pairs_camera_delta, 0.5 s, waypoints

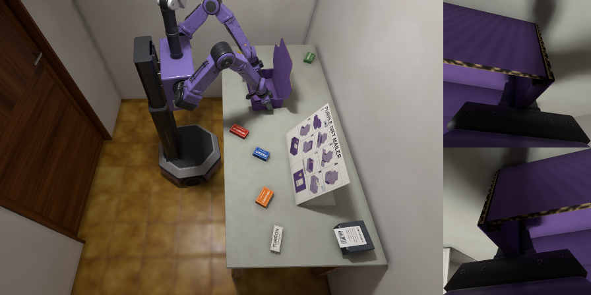R 290 -250 1538, 44 43 78, -12 -84 53, 13. L 258 -469 1675, 45 44 78, -12 -84 53, 13. Base. Camera 1193, -1 -53 -85

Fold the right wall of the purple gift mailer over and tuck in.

R: position x=+6 y=+27 z=-14 rotation rx=+0.0 ry=+1.8 rz=+1.3 grip=-5 | L: position x=+8 y=+9 z=-5 rotation rx=+0.0 ry=+0.9 rz=+0.0 grip=-5 | base forward=+0 left=+0 turn_left=+0.0
